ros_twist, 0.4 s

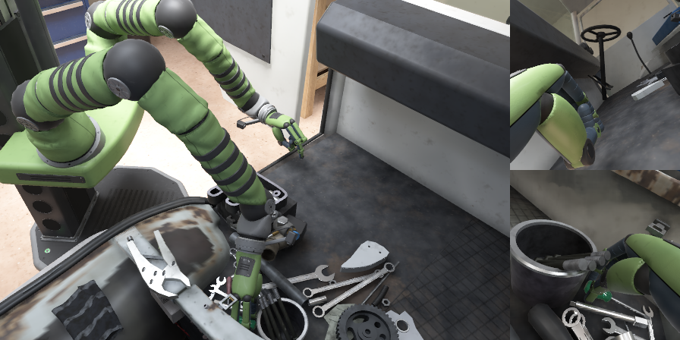R 585 -579 16, 9 -26 -96, -32 -92 22, 14, tips 16 40 145, 23 70 144, 5 69 142. L 696 -82 65, 57 -51 -64, -45 46 -77, 0, tips 22 -47 91, 15 -41 144, 6 -33 81. Camera 612 -1008 868, -4 73 -69, 100 6 1

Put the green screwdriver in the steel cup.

right_twist: {linear: {x: 0.000, y: -0.001, z: 0.002}, angular: {x: -0.02, y: 0.01, z: 0.07}}
right_gripper: {position: 0.000}
right_thumb: {thumb_x: 0.000, thumb_y: 0.000, thumb_z: 0.000}
right_index: {index_x: 0.000, index_y: 0.000, index_z: 0.000}
right_middle: {middle_x: 0.000, middle_y: 0.000, middle_z: 0.000}
left_twist: {linear: {x: 0.000, y: 0.000, z: 0.000}, angular: {x: 0.00, y: 0.00, z: 0.00}}
left_gripper: {position: 0.000}
left_thumb: {thumb_x: 0.000, thumb_y: 0.000, thumb_z: 0.000}
left_index: {index_x: 0.000, index_y: 0.000, index_z: 0.000}
left_middle: {middle_x: 0.000, middle_y: 0.000, middle_z: 0.000}
